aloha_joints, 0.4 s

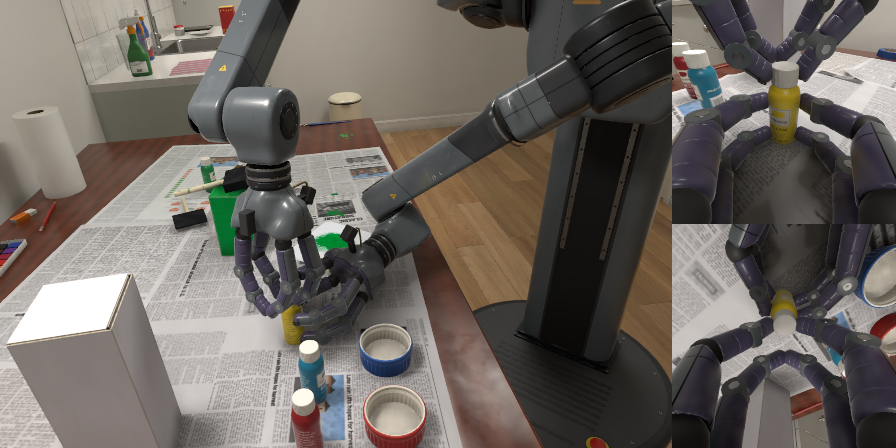R joints -59 147 26 79 -49 48 101, 710 -247 99, 13 5 -99, -13 99 3, 19, tips 22 -18 175, 22 20 175, -22 7 176, -22 -6 176. L joints 86 -23 -133 68 -164 75 38, 679 -248 36, 97 -14 -19, -14 -99 0, 26, tips 22 23 175, 22 -23 175, -22 -22 175, -22 22 175. Torso joints 591. Camera 1059 197 536, -64 -58 -49, -64 76 -7
[1.493, -0.407, -2.330, 1.182, -2.864, 1.310, 0.670, 0.17, 0.022, 0.023, 0.175, 0.022, -0.023, 0.175, -0.022, -0.022, 0.175, -0.022, 0.022, 0.175, -1.034, 2.561, 0.453, 1.387, -0.855, 0.834, 1.758, 0.13, 0.022, -0.018, 0.175, 0.022, 0.020, 0.175, -0.022, 0.007, 0.176, -0.022, -0.006, 0.176, 0.591]

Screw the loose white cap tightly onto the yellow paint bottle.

[1.496, -0.405, -2.327, 1.185, -2.862, 1.309, 0.670, 0.07, 0.022, 0.002, 0.166, 0.022, 0.007, 0.162, -0.022, 0.005, 0.164, -0.022, -0.004, 0.164, -1.020, 2.563, 0.457, 1.404, -0.957, 0.853, 2.461, 0.03, 0.023, 0.003, 0.166, 0.021, -0.011, 0.161, -0.022, -0.024, 0.158, -0.022, 0.025, 0.158, 0.589]
